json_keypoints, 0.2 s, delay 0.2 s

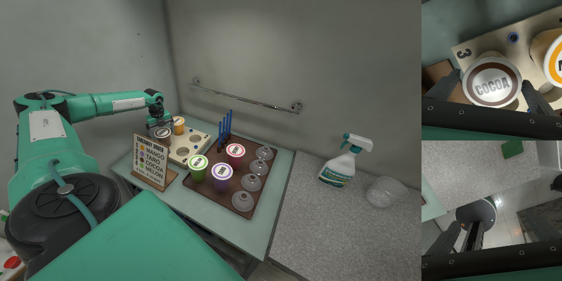R 489 -307 450, 0 0 -100, 0 -100 0, 110. L 479 691 119, 1 -1 -100, 94 -33 1, 104. Base. Head 40 42. Camera 118 55 691, 57 48 -67, 64 -77 0
{"right": {"points": [489.1, -306.8, 569.7, 488.8, -241.8, 449.7, 488.8, -371.8, 449.7]}, "left": {"points": [477.4, 691.8, 238.8, 537.1, 670.4, 119.6, 420.0, 711.4, 118.1]}, "base": [0.0, 0.0, 0.000], "head": [0.700, 0.733]}

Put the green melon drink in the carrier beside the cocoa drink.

{"right": {"points": [488.9, -306.7, 569.8, 488.8, -241.7, 449.9, 488.9, -371.7, 449.8]}, "left": {"points": [477.6, 691.3, 252.0, 537.3, 670.1, 132.6, 420.1, 711.0, 131.3]}, "base": [0.1, -0.1, 0.000]}
